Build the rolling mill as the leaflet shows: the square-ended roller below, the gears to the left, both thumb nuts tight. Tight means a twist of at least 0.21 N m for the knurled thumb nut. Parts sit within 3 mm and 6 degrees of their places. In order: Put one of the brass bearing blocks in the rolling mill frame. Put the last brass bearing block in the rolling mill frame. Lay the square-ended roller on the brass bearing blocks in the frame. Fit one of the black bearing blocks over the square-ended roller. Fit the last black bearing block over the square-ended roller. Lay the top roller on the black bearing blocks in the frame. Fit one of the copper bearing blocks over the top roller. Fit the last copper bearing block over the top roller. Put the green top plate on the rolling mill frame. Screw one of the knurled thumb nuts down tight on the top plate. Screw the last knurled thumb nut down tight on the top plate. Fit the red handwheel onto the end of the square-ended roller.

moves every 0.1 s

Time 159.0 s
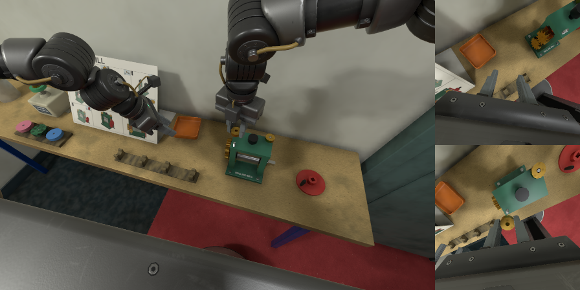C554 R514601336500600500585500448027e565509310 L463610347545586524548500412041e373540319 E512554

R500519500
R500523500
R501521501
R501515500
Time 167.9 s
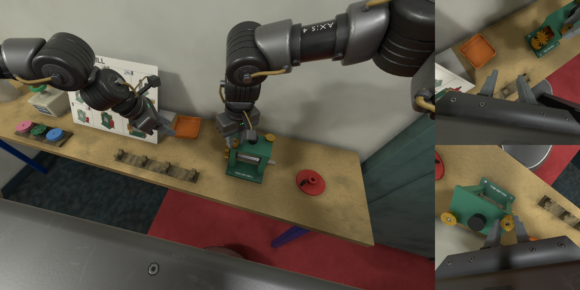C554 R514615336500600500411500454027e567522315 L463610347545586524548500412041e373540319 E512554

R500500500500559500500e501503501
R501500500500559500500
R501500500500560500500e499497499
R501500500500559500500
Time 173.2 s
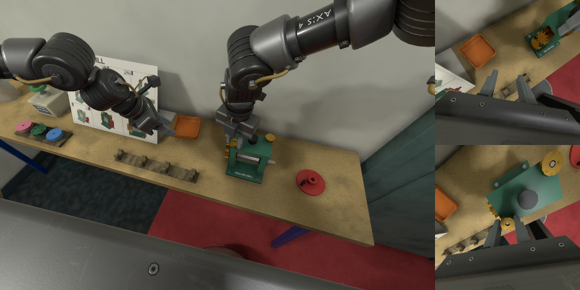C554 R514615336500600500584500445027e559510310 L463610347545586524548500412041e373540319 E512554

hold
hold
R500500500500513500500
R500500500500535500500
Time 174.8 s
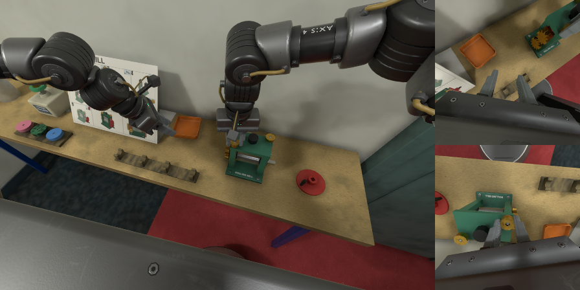C554 R514615336500600500400500509027e567524315 L463610347545586524548500412041e373539319 E512554

R501500501500559500500
R501500500500558500500e500499500
R501500500500559500500e501500500
R501500500500559500500e499496499
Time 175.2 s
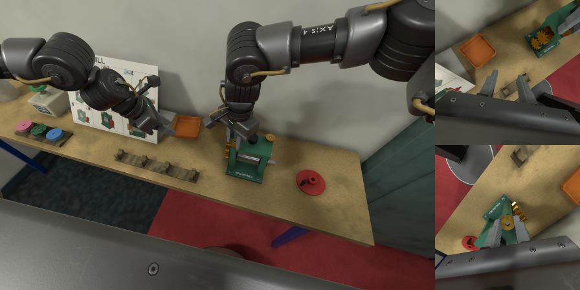C554 R514615336500600500441500581027e567524315 L463610347545586524548500412041e373539319 E512554

R501500500500559500500
R501500500500559500500e500499500
R501500500500559500500e499499500
R501500500500559500500e499499500
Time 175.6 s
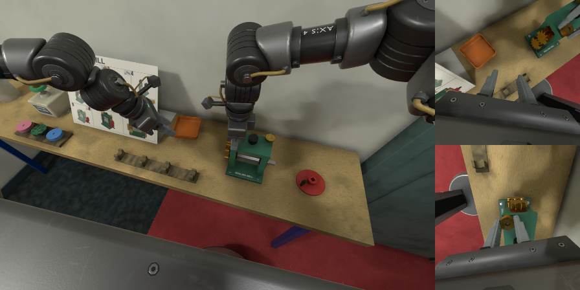C554 R514615336500600500521500598027e567524315 L463610347545586524548500412041e373540319 E512554

R501500500500559500500e500500500
R501500500500559500500
R501500500500559500500e499500500
R501500500500559500500
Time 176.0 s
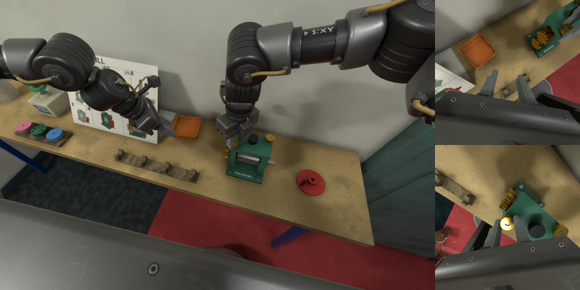C554 R514615336500600500587500549027e568525315 L463610347545586524548500412041e373540319 E512554

R501500500500546500500
R501500500500524500500
hold
hold
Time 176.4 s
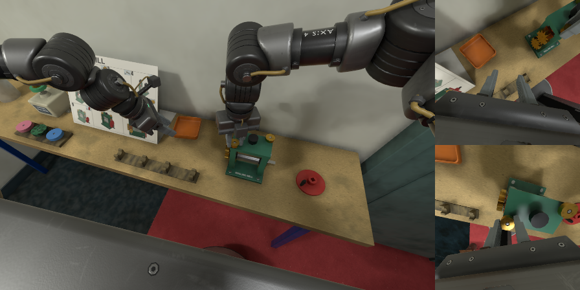C554 R514615336500600500598500519027e568527316 L463610347545586524548500412041e373540319 E512554

hold
R501500500500499500510
hold
hold
hold
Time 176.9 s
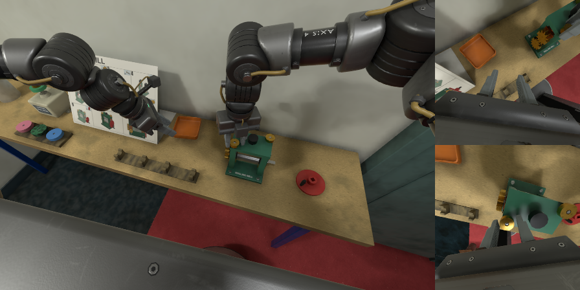C554 R514615336500600500598500519037e568527316 L463610347545586524548500412041e373540319 E512554

R499499499500487500500e497493498
R499499499500465500500
R500500499500448500500
R500500500500442500500e494487497
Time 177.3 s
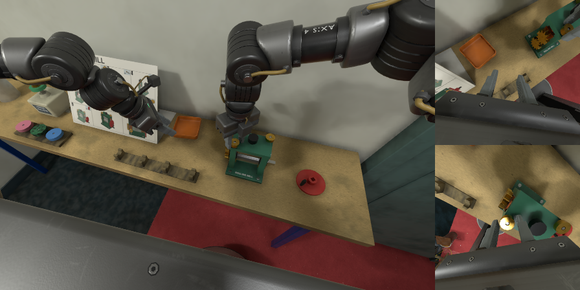C554 R514615336500600500581500558037e567523315 L463610347545586524548500412041e373539319 E512554

R500500500500442500500
R500499500500441500500
R500500500500441500500e493486495
R500500500500441500500
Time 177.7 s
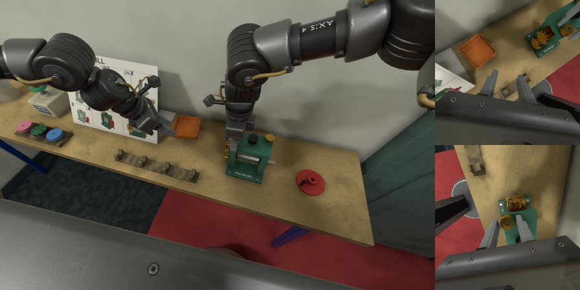C554 R514615336500600500511500599037e564518313 L463610347545586524548500412041e373540319 E512554

R500500500500441500500
R500499499500442500500e492485494
R501499500500441500500
R501500500500441500500
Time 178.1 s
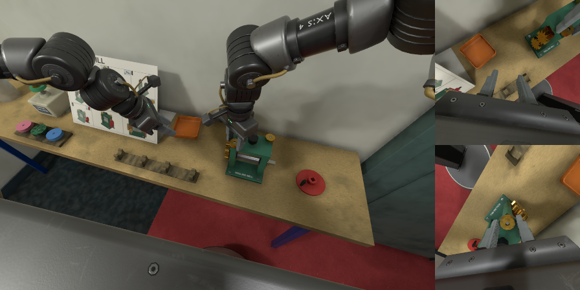C554 R514615336500600500433500574037e561512311 L463610347545586524548500412041e373540319 E512554

R500500500500441500500e497495498
R500500500500441500500e501500500
R500500500500441500500
R500500500500441501500e501500500
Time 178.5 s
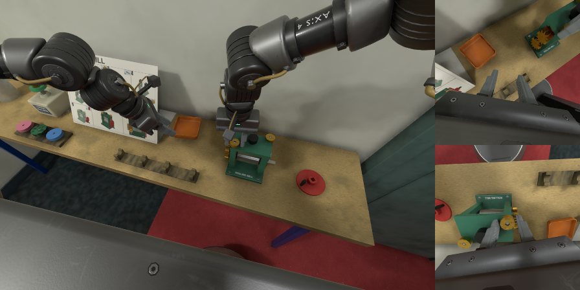C554 R514615336500600500400500499037e559510310 L463610347545586524548500412041e373540319 E512554

R500499499500441500500
R500500499500442500500e502502501
R500500500500442500500
R500500500500441500500e503502501
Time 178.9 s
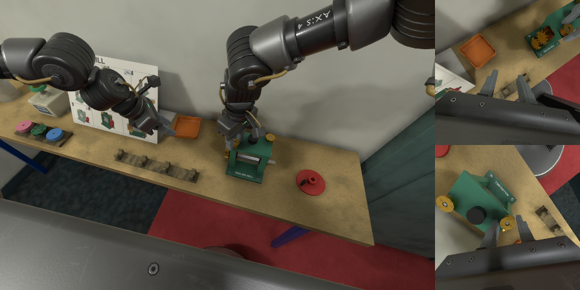C554 R514615336500600500435500424037e559510310 L463610347545586524548500412041e373540319 E512554

R501500500500441500500e503502501
R500500499500441500500e502502501
R501500500500441500500e501500500
R500499500500441500500
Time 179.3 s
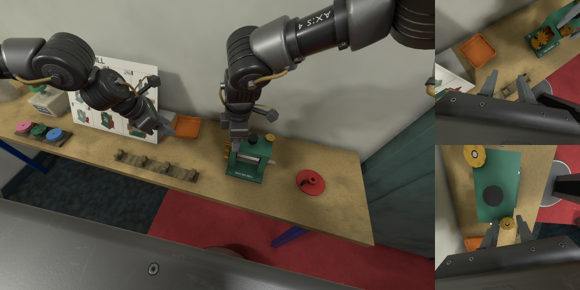C554 R514615336500600500513500401037e560511310 L463610347545586524548500412041e373540319 E512554

R500500500500441500500e500499500
R500500500500441500500
R500500500500454500463
R500500500500476500500
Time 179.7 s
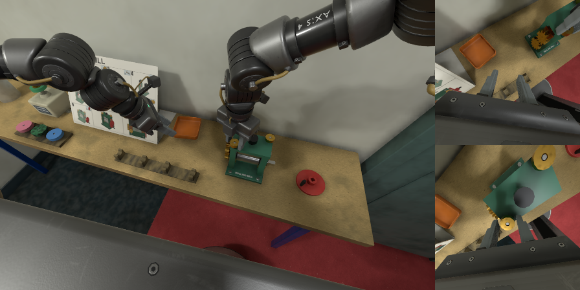C554 R514616336500600500580500439037e559509310 L463610347545586524548500412041e373540319 E512554

hold
hold
R500500500499513500500
R500500500500536500500
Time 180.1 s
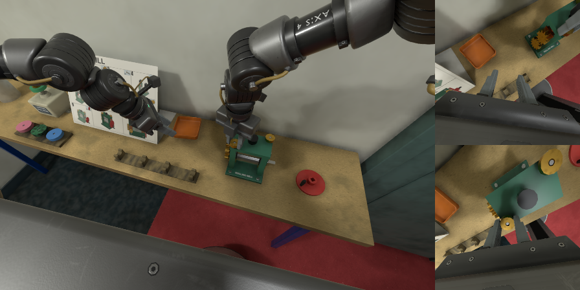C554 R514616336500600500580500440027e559509310 L463610347545586524548500412041e373540319 E512554

R500500500500553500500
R500500500500558500500
R500500500500558500500
R500500500500558500500
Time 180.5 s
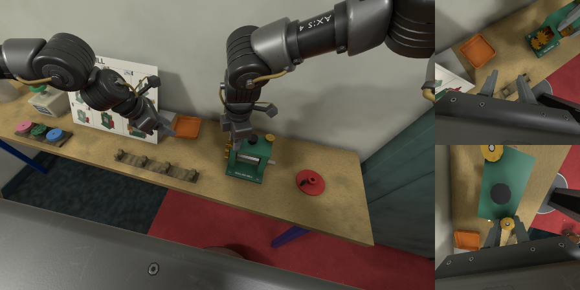C554 R514616336500600500513500401027e562515312 L463610347545586524548500412041e373540319 E512554

R500500500500559500500
R500500500500559500500
R500500500500559500500
R500500500500559500500
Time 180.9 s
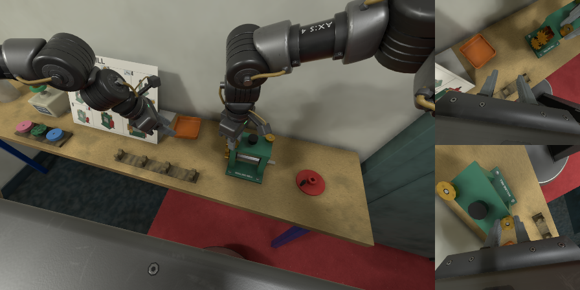C554 R514616336500600500434500425027e566521314 L463610347545586524548500412041e373540319 E512554

R500500500500558500500
R500500500500559500500e504509502
R500500500500559500500e501501500
R500500500500559500500
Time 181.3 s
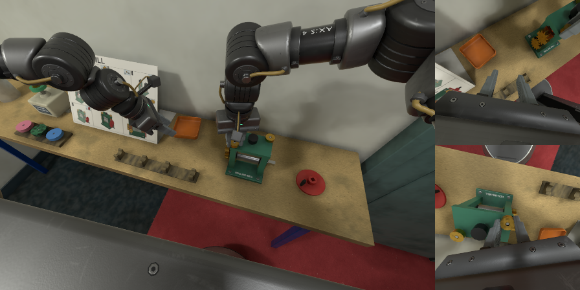C554 R514615336500600500400500499027e567524315 L463610347545586524548500412041e373540319 E512554

R501500500500559500500e500497499
R501500500500559500500
R501500500500559500500e499496499
R501500500500559500500
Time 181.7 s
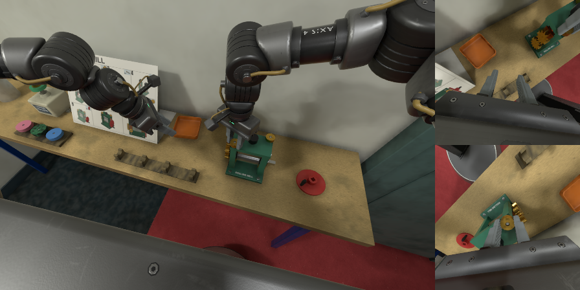C554 R514615336500600500433500574027e567524315 L463610347545586524548500412041e373539319 E512554

R501500500500558500500e499499500
R501500500500558500500e500500500
R501500500500559500500e498496499
R501500500500559500500
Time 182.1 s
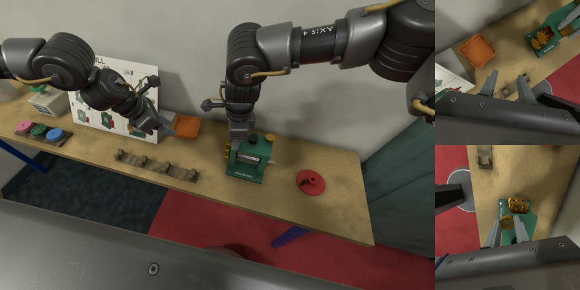C554 R514615336500600500510500599027e567524315 L463610347545586524548500412041e373540319 E512554

R501500500500559500500e500500500
R501500500500559500500e499499500
R501500500500559500500
R501500500500559500500e502509502
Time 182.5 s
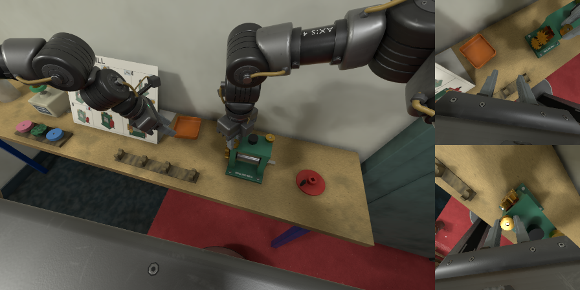C554 R514616336500600500581500558027e568525316 L463610347545586524548500412041e373540319 E512554

R501500500500546500500e501505501
R501500500500524500500
R501500500500507500500
hold
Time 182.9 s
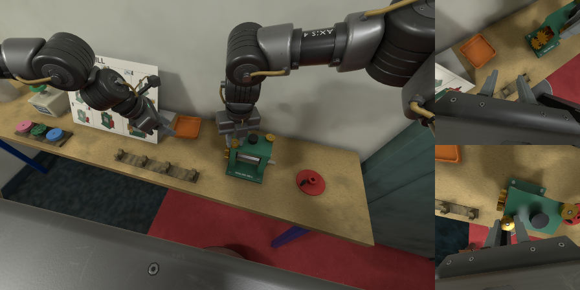C554 R514616336500600500598500519027e568527316 L463610347545586524548500412041e373540319 E512554

hold
R501499500500500500510
hold
hold
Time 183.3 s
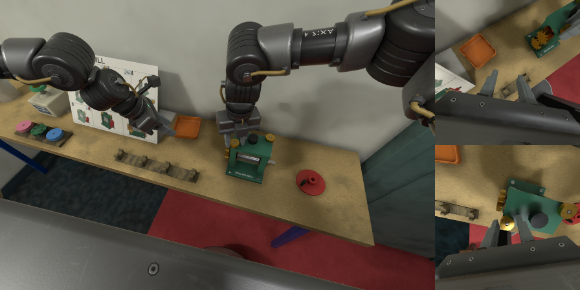C554 R514615336500600500598500519037e568527316 L463610347545586524548500412041e373540319 E512554

R500500499
R499500499500486500500
R499500499500464500500e496491498
R499500500500447500500
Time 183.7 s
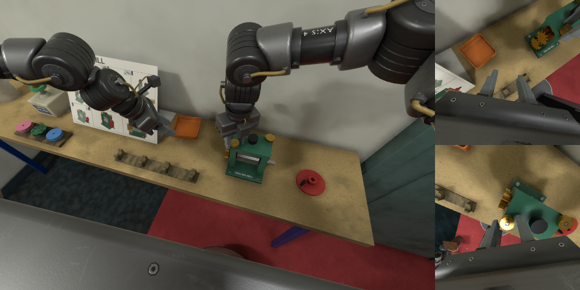C554 R514616336500600500587500550037e568525315 L463610347545586524548500412041e373540319 E512554

R501500500500441500500
R501500500500441500500e494486496
R501499500500441500500
R500499500500440500500
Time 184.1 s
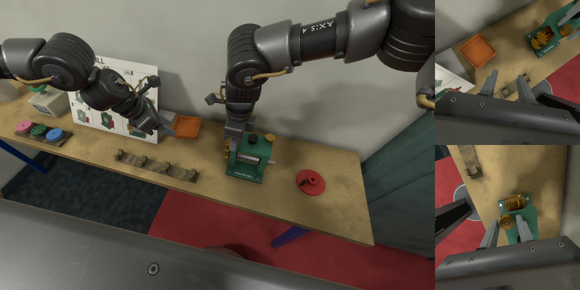C554 R514615336500600500519500598037e565519314 L463610347545586524548500412041e373540319 E512554

R499500499500440500500e491485495
R500500499500441500500
R500500500500440500500
R500500500500441500500
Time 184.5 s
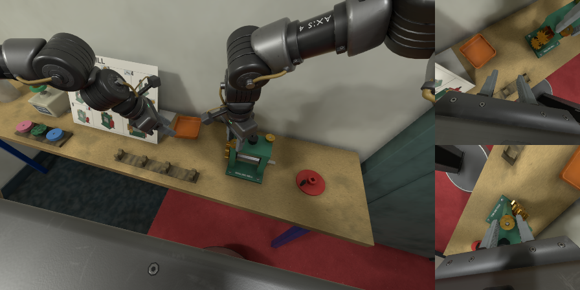C554 R514616336500600500438500578037e562514312 L463610347545586524548500412041e373540319 E512554

R501500500500440500500
R501499500500441500500e496492496
R500499500500441500500e500498499
R500500500500441500500
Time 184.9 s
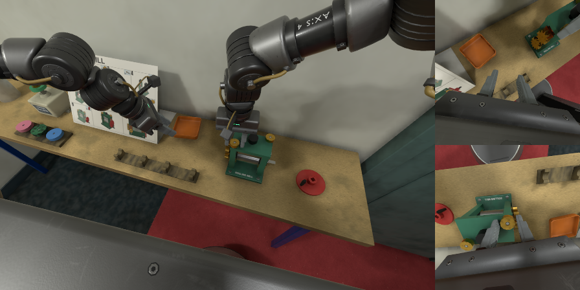C554 R514615336500600500400500505037e560511311 L463610347545586524548500412041e373540319 E512554

R500500500500440501500e501499500
R500500500500440500500
R500500499500440500500e502501500
R500500499500440500500e502501500
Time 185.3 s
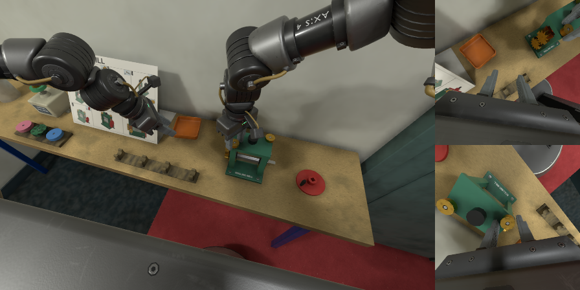C554 R514615336500600500431500428037e559510310 L463610347545586524548500412041e373539319 E512554

R500500500500440501500e503502501
R501499501500441500500e501500500
R501500500500441500500e500500500
R500500499500453500463
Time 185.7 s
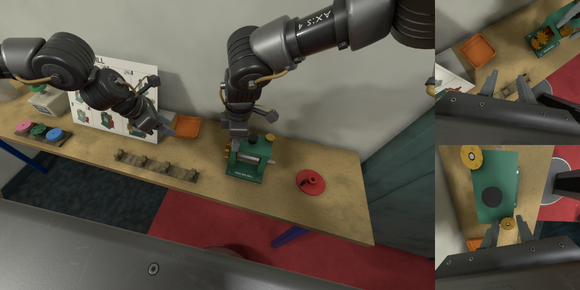C554 R514615336500600500498500400037e560510310 L463610347545586524548500412041e373539319 E512554

R500500499500475500500
hold
R500500500
R500500500500513500500
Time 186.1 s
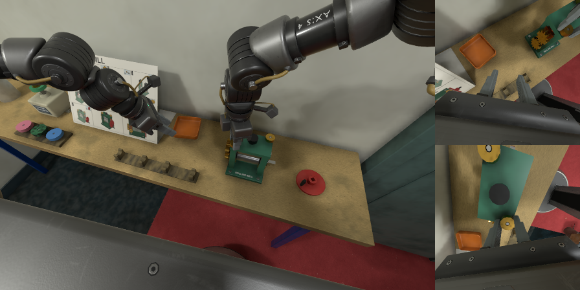C554 R514615336500600500519500402027e559510310 L463610347545586524548500412041e373539319 E512554

R500500500500536500500
R500500500500553500500
R500500500500558500500
R500500500500559500500
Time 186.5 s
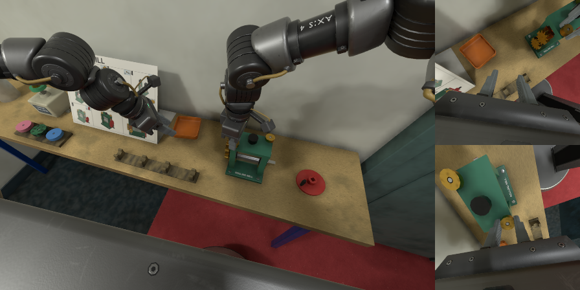C554 R514615336500600500449500414027e562514312 L463610347545586524548500412041e373539319 E512554

R500500500500560500500
R500500500500560500500e506512504
R500500500500559500500
R500500500500558500500
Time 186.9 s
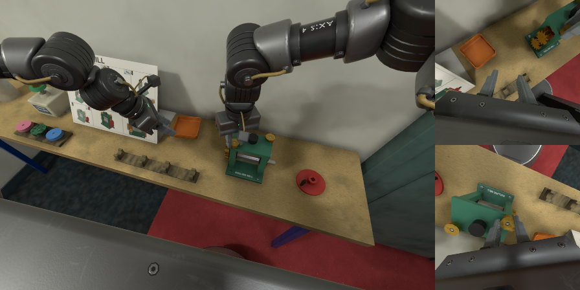C554 R514615336500600500402500482027e565519314 L463610347545586524548500412041e373539319 E512554

R500500500500559500500
R501500500500559500500
R501500500500560500500e502503501
R501500500500559500500
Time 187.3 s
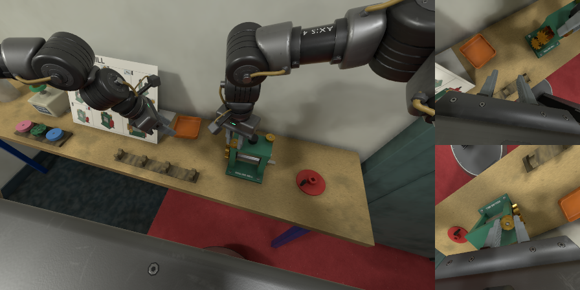C554 R514615336500600500422500562027e567524315 L463610347545586524548500412041e373540319 E512554

R501500500500558500500e499499500
R501500500500559500500e499499500
R501500500500559500500e499499500
R501500500500559500500e500500500
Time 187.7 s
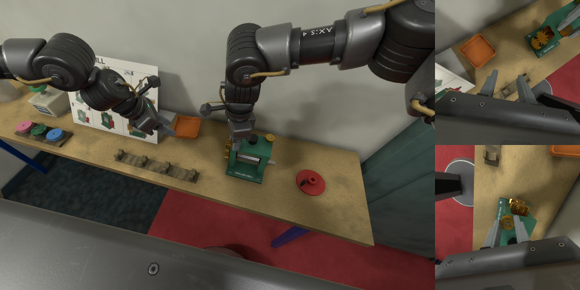C554 R514616336500600500494500600027e567525315 L463610347545586524548500412041e373540319 E512554

R501500500500559500500e500500500
R501500500500560500500e499500500
R501500500500561500500e500501500
R500500500500548500500
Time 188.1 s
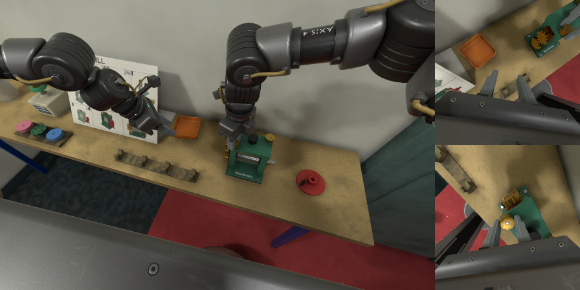C554 R514616336500600500562500578030e567524315 L463610347545586524548500412041e373540319 E512554

R500500501500526500500e500500500
hold
hold
hold
R500500500500499500510
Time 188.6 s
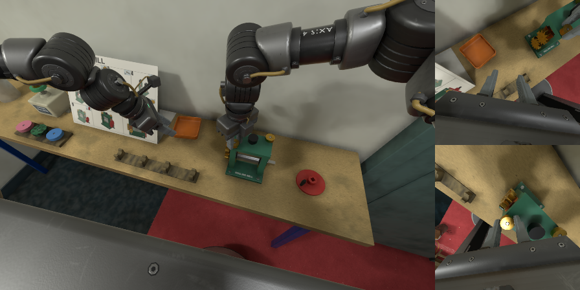C554 R514616336500600500579500562028e567524315 L463610347545586524548500412041e373540319 E512554

hold
hold
hold
R500498500
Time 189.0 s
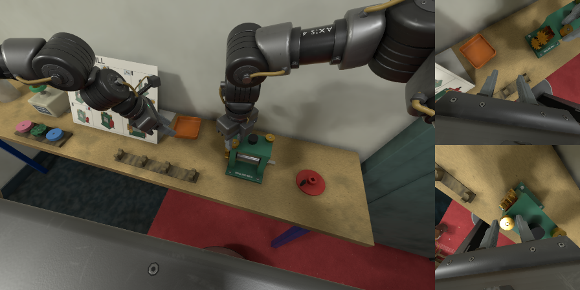C554 R514616336500600500578500562038e567524315 L463610347545586524548500412041e373540319 E512554

R501489500
R501478499
R504468499501498501500e507475492
R511464498503495502500e517465487
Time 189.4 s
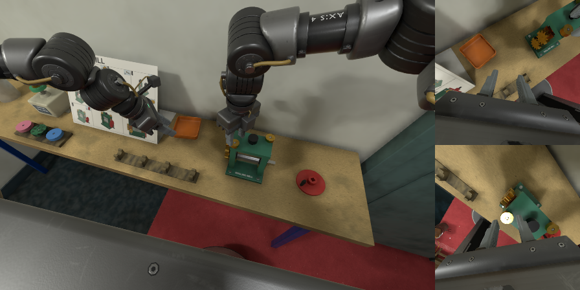C554 R514608336500600500577500563038e569519313 L463610347545586524548500412041e373540319 E512554

R528476496506487506500e544472485
R544493493509479510503
R554509491510474514500
R558517490510472516505
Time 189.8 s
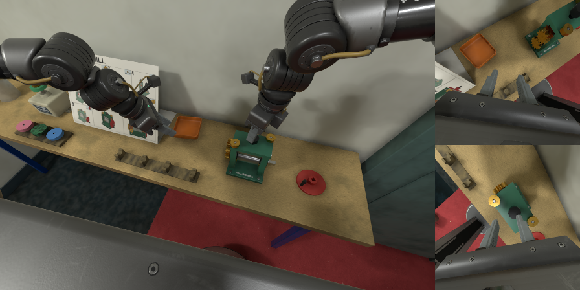C554 R530603334485598510558500581040e595514307 L463610347545586524548500412041e373540319 E512554

R557521489509471516500e596533463
R556521488507471517500e587537454
R554520487505471518500e575537449
R555520486503472518500e559536451
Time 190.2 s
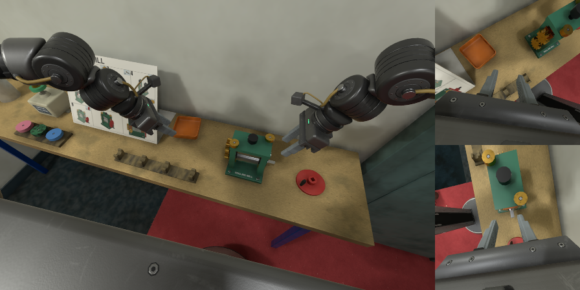C554 R553611329458590508520501598043e630528289 L463610347545586524548500412041e373540319 E512554

R556520485502472518500e544530457
R554519486501473517503
R547520488499476515500
R536521490498481512500
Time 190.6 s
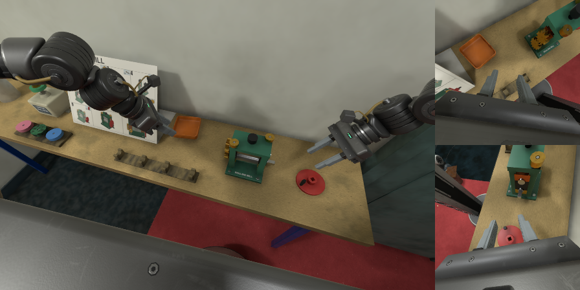C554 R575620323437577489483500598046e643538277 L463610347545586524548500412041e372539319 E512554

R525524493498487508500
R516527495499491505500
R508529497500495502500
R504528498500498500500
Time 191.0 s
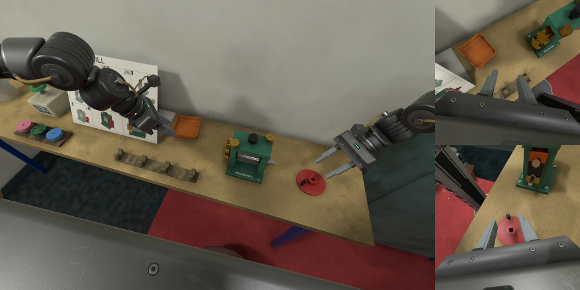C554 R583631321433571478469500595046e641545280 L463610347545586524548500412041e373539319 E512554

R502523499
R500516500500500500500
R499508501
hold
